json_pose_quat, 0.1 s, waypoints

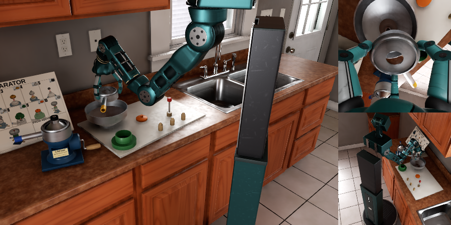R 567 -139 211, 0 0 -100, -82 57 0, 105, tips 0 -61 153, 53 30 153, -53 30 153. Base. Camera -73 959 752, 26 -85 -46, -96 -29 1
{"arm": {"position": [0.567, -0.139, 0.211], "rotation": [0.001, 0.463, -0.886, 0.001], "gripper": 0.105, "thumb": [0.000, -0.061, 0.153], "index": [0.053, 0.030, 0.153], "middle": [-0.053, 0.030, 0.153]}, "base": [0.000, 0.000, 0.000]}

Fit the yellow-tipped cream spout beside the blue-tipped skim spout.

{"arm": {"position": [0.592, -0.078, 0.226], "rotation": [0.002, 0.516, -0.857, 0.001], "gripper": 0.089, "thumb": [0.000, -0.041, 0.152], "index": [0.024, 0.014, 0.150], "middle": [-0.024, 0.014, 0.150]}, "base": [0.000, 0.000, 0.001]}
